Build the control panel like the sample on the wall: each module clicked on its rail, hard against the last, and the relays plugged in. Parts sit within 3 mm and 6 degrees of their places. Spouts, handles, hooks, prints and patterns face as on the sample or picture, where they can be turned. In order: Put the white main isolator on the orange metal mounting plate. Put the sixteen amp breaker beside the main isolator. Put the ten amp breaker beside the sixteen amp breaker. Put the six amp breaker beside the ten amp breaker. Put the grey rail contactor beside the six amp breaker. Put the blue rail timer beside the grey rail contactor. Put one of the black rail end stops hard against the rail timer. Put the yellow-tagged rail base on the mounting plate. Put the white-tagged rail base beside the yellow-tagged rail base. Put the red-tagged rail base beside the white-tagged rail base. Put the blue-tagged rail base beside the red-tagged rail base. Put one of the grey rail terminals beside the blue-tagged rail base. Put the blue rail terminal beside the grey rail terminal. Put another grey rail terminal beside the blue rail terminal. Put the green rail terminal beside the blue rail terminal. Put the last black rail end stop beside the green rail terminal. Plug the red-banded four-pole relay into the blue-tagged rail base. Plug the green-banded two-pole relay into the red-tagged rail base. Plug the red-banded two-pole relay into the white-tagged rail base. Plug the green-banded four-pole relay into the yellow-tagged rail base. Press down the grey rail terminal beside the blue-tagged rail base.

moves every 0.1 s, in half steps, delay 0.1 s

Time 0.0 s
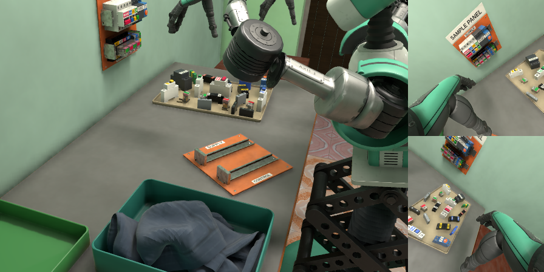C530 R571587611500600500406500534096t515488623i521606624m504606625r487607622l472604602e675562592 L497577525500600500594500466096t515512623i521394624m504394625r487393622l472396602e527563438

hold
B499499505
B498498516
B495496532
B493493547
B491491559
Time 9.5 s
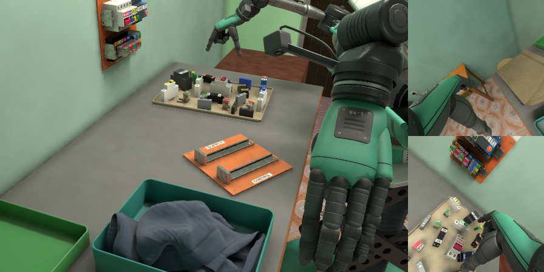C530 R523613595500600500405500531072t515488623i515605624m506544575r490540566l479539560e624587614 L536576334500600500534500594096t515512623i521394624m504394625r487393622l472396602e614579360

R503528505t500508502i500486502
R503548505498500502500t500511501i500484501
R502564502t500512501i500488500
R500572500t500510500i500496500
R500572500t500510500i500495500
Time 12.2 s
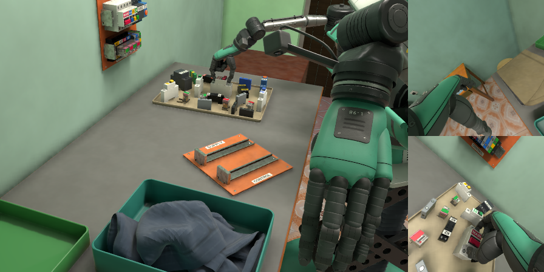C530 R523639596501600500405501530024t515519624i515572625m506544571r490540563l479539557e628586614 L536576334500600500534501594096t515512623i521394624m504394625r487393622l472396602e614579360

R497434465502506500500m500500497r500500497l501500498e479510503
R492434436500510500500m500500497r500500497l500500498
R488442411500514500500m500500497r500500497l500500498
R487460393500518500500
R486476384500520500500m500500497r500501497l500501498
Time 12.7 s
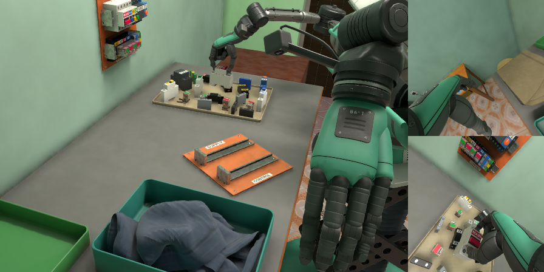C530 R521623577500600500408500540024t515519624i515572625m506544567r490540559l479540554e614588614 L536576334500600499534501594096t515512623i521394624m504394625r487393622l472396602e614579360

R486490382500520500500
R486496380500518500500m500500497l500501498
R486498380500518500500e368506451
R486498380498520500500m500501498r499501499e371502435
R486498380498520500500e377500420
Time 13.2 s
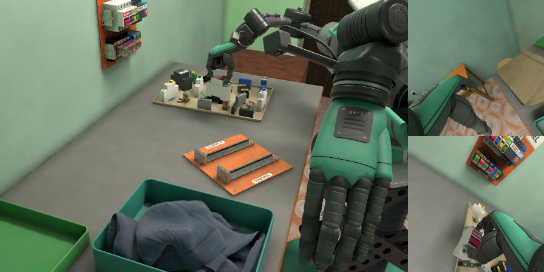C530 R517622544500600500417500556024t515519624i515572625m506544563r490541557l478541552e579590603 L536576334500600499534501594096t515512623i521394624m504394625r487393622l472396602e614579360

R486500380500518500500e389482410
R486500380500518500500e404454402
R488500381500518500500r500502499l500501499e420432392
R488502381500518500500e435426384
R488506381498518500500e451426377
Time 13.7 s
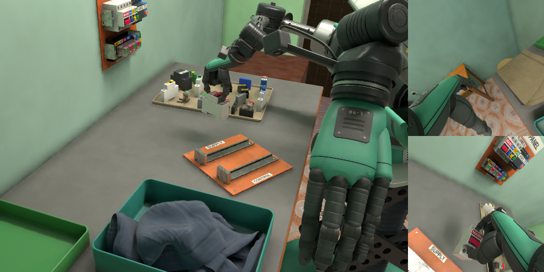C530 R513623512501600501428500570024t515519624i515572625m506545563r490543556l478542551e555577575 L536576334500600499534501594096t515512623i521394624m504394625r487393622l472396602e614579360

R488514383498518500500e466430371
R489526391500518500500e480438371
R490538411500514500500e487468391
R494548436498510500500e490500421
R497548465
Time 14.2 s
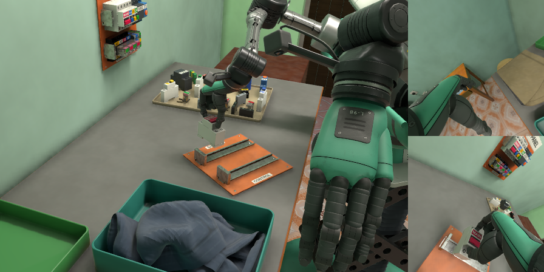C530 R510631486501600501440500580024t515519624i515572625m506545563r490543556l478542551e549566545 L536577334500600500534500594096t515512623i521394624m504394625r487393622l472396602e614579360

R498534486
R501518496
hold
R502498500500500502500
hold
